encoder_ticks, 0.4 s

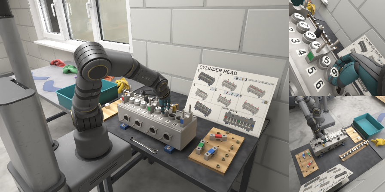R joints -66 -29 -86 132 -14 21 -31, 411 -97 933, 0 0 -100, 97 26 0, 25, tips 13 20 104, 20 57 105, 6 57 105. Torso joints 522. Base. Camera -276 -609 1433, 66 61 -44, 66 -75 -5
1302,1720,1068,3553,1894,2284,1691,25,13,20,104,20,57,105,6,57,105,522,0,0,2048

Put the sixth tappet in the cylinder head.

1300,1714,1066,3550,1891,2289,1686,27,13,19,104,20,59,105,6,58,105,522,0,0,2048
